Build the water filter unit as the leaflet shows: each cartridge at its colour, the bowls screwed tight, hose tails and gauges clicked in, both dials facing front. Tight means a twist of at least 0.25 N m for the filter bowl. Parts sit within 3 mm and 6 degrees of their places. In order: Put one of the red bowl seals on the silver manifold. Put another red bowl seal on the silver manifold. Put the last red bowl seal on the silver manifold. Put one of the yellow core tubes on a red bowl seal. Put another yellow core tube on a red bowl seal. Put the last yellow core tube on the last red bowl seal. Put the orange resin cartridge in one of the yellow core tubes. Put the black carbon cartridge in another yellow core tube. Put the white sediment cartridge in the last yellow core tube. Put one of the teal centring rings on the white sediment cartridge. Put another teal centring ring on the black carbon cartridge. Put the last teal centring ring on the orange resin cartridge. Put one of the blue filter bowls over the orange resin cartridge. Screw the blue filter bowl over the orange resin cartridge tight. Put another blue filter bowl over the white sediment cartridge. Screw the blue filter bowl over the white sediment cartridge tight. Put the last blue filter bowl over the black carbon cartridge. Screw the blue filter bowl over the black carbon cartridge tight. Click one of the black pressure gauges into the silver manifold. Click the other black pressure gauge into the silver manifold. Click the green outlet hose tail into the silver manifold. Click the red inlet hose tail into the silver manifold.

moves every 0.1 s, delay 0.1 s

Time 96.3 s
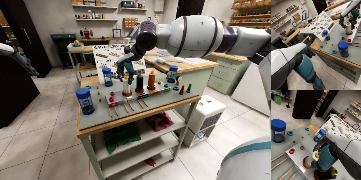C532 R487565381500600500432500574035t521530653i534586654m509585654e619516344 L388543335501600501487501401119t521514652i530370654m506370654e364559223

Ri500501500m500501500
Rt500496500i500505500m500505500
Rt500495500i500505500m500507500
Rt500496500m500505500
Ri500501500m500502500
R500493500e500503501
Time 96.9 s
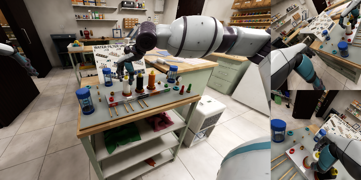C532 R487565381500600500432500574046t521525653i534591655m509591654e619516344 L388543335501600501487501401119t521514652i530370654m506370654e364559223

R500481500e499497500
R499472500t500499500e499491499
R498466501e496487499
R492471503500498500500
R482480508500496500500
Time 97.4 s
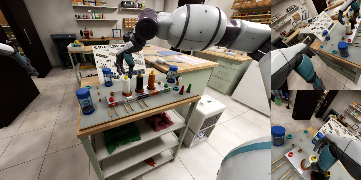C532 R486552382499600500432499573047t521524653i534591655m509591654e618512344 L388543335501600501487501401119t521514652i530370654m506370654e364559223

R469494513500494500500
R458506518500492500500
R452515520500490500500
R450519521500490500500e455488518
R450521521500490501500
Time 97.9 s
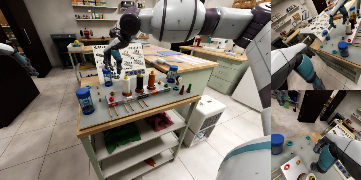C532 R465555390501600500422501562047t521524653i534591655m509591654e598501351 L388543335501600501487501401119t521513652i530370654m506370654e364559223

R450522522500490501500
R450522522501490501500
R449521521501490502500
R449521521501490502500
R450522521500490501500
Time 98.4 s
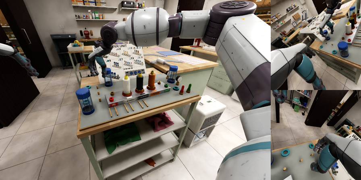C532 R439566401500600500412501547047t521524653i534591655m509591654e572501358 L388543335501600501487501401119t521514652i530370654m506370654e364559223

R451522521500490501500
R452524521501490501500e449523511
R457526519501491502500
R466529515501493501500
R479528510501496501500
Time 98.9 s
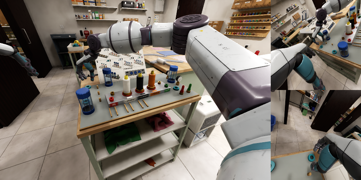C532 R417578410500600499405501532047t521524653i534591655m509591654e547511363 L388543335501600501487501401119t521513652i530370654m506370654e364559223

R490524504
R498516501
R501509500
R501504500
R500502500
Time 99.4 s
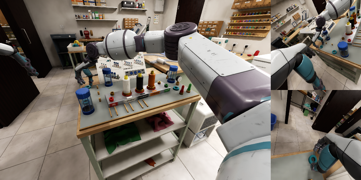C532 R414586412500600500405500531047t521524653i534591655m509591654e543515364 L388543335501600501487501401119t521514652i530370654m506370654e364559223

hold
hold
hold
R501501501t500501500
R502503501500499500500t501504500i499498500m500498500
R502505501t500501500i500499500m500499500
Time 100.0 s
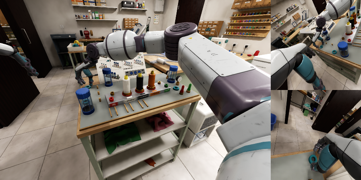C532 R414586412500600500405500530045t521525653i534591654m509591654e544515364 L388543335501600501487501401119t521514652i530370654m506370654e364559223

R502506501t500501500i500499500m500499500
R501506500t500499500
R501506500
R500506500
R500506500
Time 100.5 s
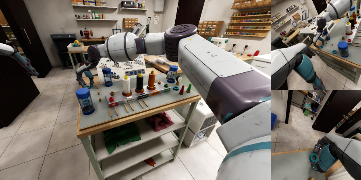C532 R415589412500600500405500530044t521526653i534590654m509590654e544516364 L388543335501600501487501401119t521514652i530370654m506370654e364559223

R500506500
R500506500
R500506500
R500504500
R500500500
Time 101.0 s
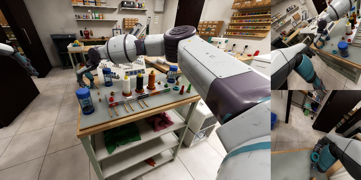C532 R415592412500600500405500530044t521526653i534590654m509590654e544517365 L388543335501600501487501401119t521514652i530370654m506370654e364559223

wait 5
Ri500499500m500499500
Rt500504500i500495500m500495500
hold
Ri500495500m500495500
Rt500503500i500495500m500495500
Rt500499500i500495500m500495500
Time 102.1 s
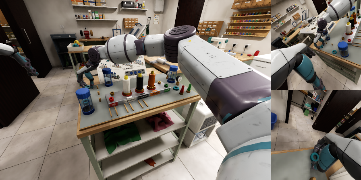C532 R415592412500600500405500530035t521528653i534584655m509584655e544517365 L388543335501600501487501401119t521514652i530370654m506370654e364559223

Rt500503499i500499499m500499499
Rt501510498i499498499m500498498
Rt501516497i499496499m500496498
Rt501514498i499495499
Ri499493499m500494499
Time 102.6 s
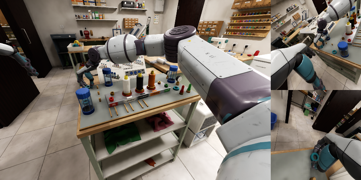C532 R415592412500600500405500530033t521531653i534584655m509584654e544517365 L388543335501600501487501401119t521514652i530370654m506370654e364559223

Rm500493498
hold
R500499500t501513497i499493498
R502491499
R504480498
R514469494
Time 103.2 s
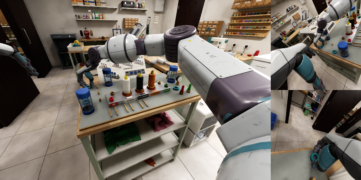C532 R416588412500600500405500530033t521530653i534583654m509583654e545515364 L388543335501600501487501401119t521513652i530370654m506370654e364559223

R525464489
R536465485
R541469483
R544473482
R544475481
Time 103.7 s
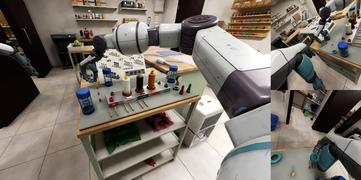C532 R433571404499600501405499530033t521530653i534583654m509583654e566507361 L388543335501600501487501401119t521514652i530370654m506370654e364559223

R545476481
R545476481
R546476481499500499500e547502488
R546476481e546505487
R545475481e545507486
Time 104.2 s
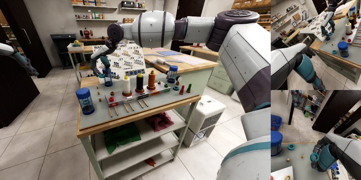C532 R456559395499600501405499530033t521530653i534583654m509583654e591506356 L388543335501600501487501401119t521514652i530370654m506370654e364559223

R545475481e543508485
R545476481e540510485
R544477481e537512485
R540481482e533514486
R535488485
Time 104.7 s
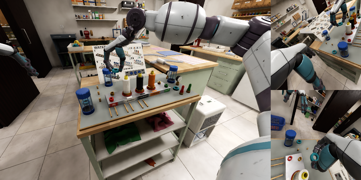C532 R476548386499600501405498530033t521530653i534583654m509583654e612513348 L388543335501600501487501401119t521514652i530370654m506370654e364559223

R527499489
R519508492
R510515496
R503516499500500499500
R500512500
